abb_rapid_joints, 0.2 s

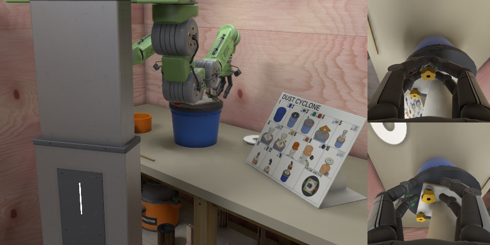R joints 8 19 65 34 73 -149 -96, 614 -223 214, 9 18 -98, -90 44 0, 43, tips 19 -30 147, 18 30 146, -18 29 147, -18 -30 147. L joints -18 42 45 22 66 -139 -123, 618 -36 212, -7 -20 -98, 95 -32 0, 0, tips 18 10 143, 18 -6 142, -18 -21 147, -18 20 147. Torso joints 689. Base. Camera -1178 -579 594, 93 26 -27, 27 -96 0
T_ROB_R: MoveAbsJ [7.9,18.6,64.8,34.3,72.9,-148.9,-95.6], vmax, fine, tool0;
T_ROB_R: g_MoveTo 43.3;
T_ROB_R: Set_thumb [18.6,-29.6,146.5];
T_ROB_R: Set_index [18.4,29.7,146.4];
T_ROB_R: Set_middle [-18.4,29.4,146.8];
T_ROB_R: Set_ring [-18.4,-29.7,146.9];
T_ROB_L: MoveAbsJ [-18.4,41.7,45.3,21.8,65.7,-138.7,-123.5], vmax, fine, tool0;
T_ROB_L: g_MoveTo 0.0;
T_ROB_L: Set_thumb [18.5,9.6,143.2];
T_ROB_L: Set_index [18.4,-6.0,141.9];
T_ROB_L: Set_middle [-18.4,-20.8,146.7];
T_ROB_L: Set_ring [-18.4,20.3,146.5];
Set_torso [688.8];
Set_base [0.0,0.0,0.0];

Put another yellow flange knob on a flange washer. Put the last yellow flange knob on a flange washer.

T_ROB_R: MoveAbsJ [6.7,12.1,73.0,31.6,64.0,-140.4,-85.3], vmax, fine, tool0;
T_ROB_R: Set_thumb [18.6,-30.0,146.5];
T_ROB_R: Set_index [18.4,29.9,146.3];
T_ROB_R: Set_middle [-18.4,30.0,146.8];
T_ROB_R: Set_ring [-18.4,-29.9,146.8];
T_ROB_L: MoveAbsJ [-19.0,54.2,27.1,24.4,67.6,-142.6,-144.9], vmax, fine, tool0;
T_ROB_L: g_MoveTo 16.1;
T_ROB_L: Set_thumb [18.5,21.6,146.2];
T_ROB_L: Set_index [18.4,-20.0,145.9];
T_ROB_L: Set_middle [-18.4,-19.8,145.7];
T_ROB_L: Set_ring [-18.4,19.3,145.5];
Set_torso [693.8];
Set_base [-0.1,-0.1,0.0];
